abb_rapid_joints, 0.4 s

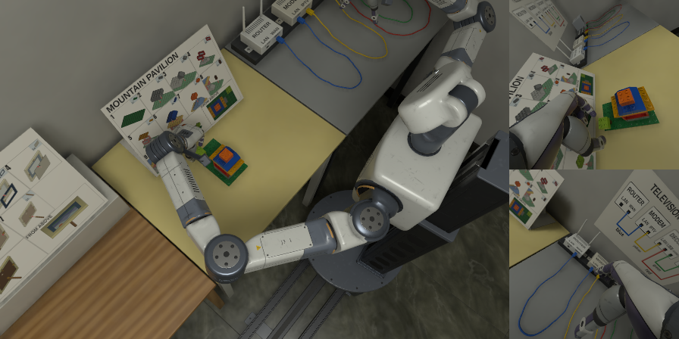R joints -4 81 41 127 85 -94 31, 402 -400 255, 0 0 -100, 100 0 0, 96, tips 15 -12 123, 21 106 124, 4 106 125, -13 107 122, -28 104 102. L joints 99 53 -99 82 124 -66 -54, 586 243 135, 0 2 -100, -22 98 2, 25, tips 15 -19 124, 15 -74 126, 6 -43 74, -10 -40 66, -21 -39 59. Torso joints 563. Base. Camera 148 585 1252, 21 -32 -92, -83 -56 0
T_ROB_R: MoveAbsJ [-4.1,81.3,41.3,127.0,84.8,-93.8,31.1], vmax, fine, tool0;
T_ROB_R: g_MoveTo 96.0;
T_ROB_R: Set_thumb [14.9,-12.0,123.1];
T_ROB_R: Set_index [21.1,105.6,124.2];
T_ROB_R: Set_middle [3.9,106.3,125.3];
T_ROB_R: Set_ring [-12.5,106.7,121.6];
T_ROB_R: Set_little [-28.1,104.4,102.2];
T_ROB_L: MoveAbsJ [99.0,52.7,-98.7,82.5,123.9,-66.3,-54.4], vmax, fine, tool0;
T_ROB_L: g_MoveTo 25.3;
T_ROB_L: Set_thumb [15.0,-18.6,124.3];
T_ROB_L: Set_index [15.3,-74.5,125.7];
T_ROB_L: Set_middle [6.3,-43.4,74.3];
T_ROB_L: Set_ring [-10.0,-40.4,66.0];
T_ROB_L: Set_little [-21.3,-38.9,59.5];
Set_torso [562.8];
Set_base [0.0,0.0,0.0];

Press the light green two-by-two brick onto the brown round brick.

T_ROB_R: MoveAbsJ [-4.2,81.2,41.2,127.1,84.6,-93.7,31.2], vmax, fine, tool0;
T_ROB_L: MoveAbsJ [111.0,66.7,-103.3,98.1,110.4,-59.9,-18.9], vmax, fine, tool0;
T_ROB_L: g_MoveTo 25.6;
T_ROB_L: Set_thumb [15.2,-18.6,124.3];
T_ROB_L: Set_index [15.2,-74.2,125.7];
T_ROB_L: Set_middle [6.3,-43.5,74.5];
T_ROB_L: Set_little [-21.1,-38.9,59.1];
Set_torso [563.8];
